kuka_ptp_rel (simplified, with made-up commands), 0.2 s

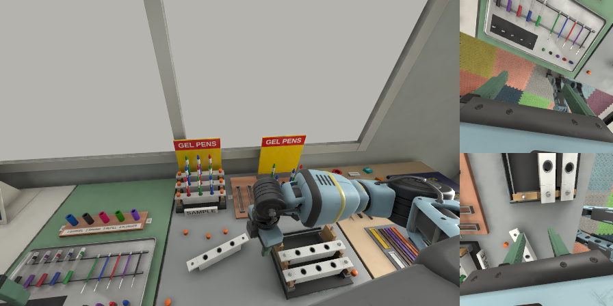R joints 75 46 -83 122 -112 90 -19, 352 -188 114, -1 -1 -100, -100 -5 1, 46. L joints 108 83 -98 128 -91 88 -135, 327 382 236, 1 1 -100, 0 -100 -1, 110. Torso joints 501. Base. Head -16 36. Camera 119 -24 648, 78 -22 -59, -27 -96 0

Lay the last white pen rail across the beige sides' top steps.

R: PTP_REL {A1 -0.10, A2 -8.15, A3 -1.00, A4 -5.55, A5 -1.83, A6 0.22, A7 -0.22}
